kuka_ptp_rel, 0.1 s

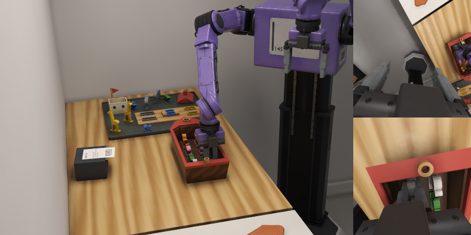R joints 105 3 24 66 -20 -54 3, 590 -138 871, 0 0 -100, 64 -77 0, 15. L joints 146 0 13 64 23 -100 42, 585 175 1246, 0 0 -100, 0 -100 0, 94. Torso joints 828. Base. Camera 1987 564 1739, -79 -47 -41, -49 87 -4

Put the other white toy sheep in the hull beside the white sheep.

R: PTP_REL {A1 0.07, A2 0.00, A3 -0.03, A4 0.11, A5 -0.01, A6 0.07, A7 0.02}
R: GRIP(0.1)
L: PTP_REL {A1 0.09, A2 0.02, A3 0.00, A4 0.12, A5 -0.02, A6 0.06, A7 -0.02}
